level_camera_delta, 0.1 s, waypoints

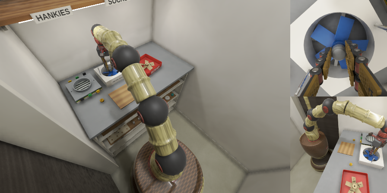R -280 626 755, 1 100 0, -99 1 -11, 27. Base. Camera 1512, 0 80 60, 100 0 0

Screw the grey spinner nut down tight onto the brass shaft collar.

R499499503502583501491 B499500500
